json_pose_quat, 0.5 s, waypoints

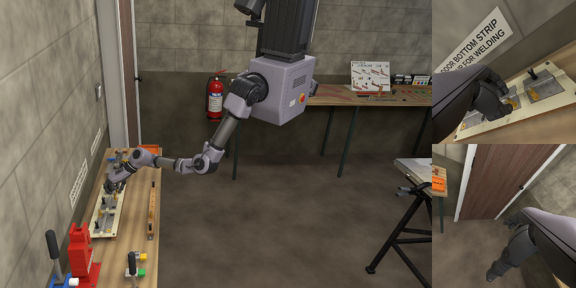R 454 -396 1216, 0 0 -100, 100 0 0, 96, tips 15 -12 123, 26 105 124, 5 106 125, -16 106 122, -40 102 103. L 499 550 922, 5 12 -99, -56 -82 -13, 24, tips 15 -27 124, 22 -66 125, 5 -67 125, -12 -42 60, -27 -39 55. Base. Camera -654 1324 1892, 53 -71 -46, -78 -62 5
{"right": {"position": [0.454, -0.396, 1.216], "rotation": [0.000, -0.707, -0.707, 0.000], "gripper": 0.096, "thumb": [0.015, -0.012, 0.123], "index": [0.026, 0.105, 0.124], "middle": [0.005, 0.106, 0.125], "ring": [-0.016, 0.106, 0.122], "little": [-0.040, 0.102, 0.103]}, "left": {"position": [0.499, 0.550, 0.922], "rotation": [0.064, -0.953, 0.297, -0.008], "gripper": 0.024, "thumb": [0.015, -0.027, 0.124], "index": [0.022, -0.066, 0.125], "middle": [0.005, -0.067, 0.125], "ring": [-0.012, -0.042, 0.060], "little": [-0.027, -0.039, 0.055]}, "base": [0.000, 0.000, 0.000]}

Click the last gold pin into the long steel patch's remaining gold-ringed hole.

{"left": {"position": [0.415, 0.540, 0.941], "rotation": [0.064, -0.953, 0.297, -0.012], "index": [0.022, -0.066, 0.126], "middle": [0.005, -0.066, 0.125], "ring": [-0.012, -0.041, 0.065], "little": [-0.027, -0.038, 0.059]}}
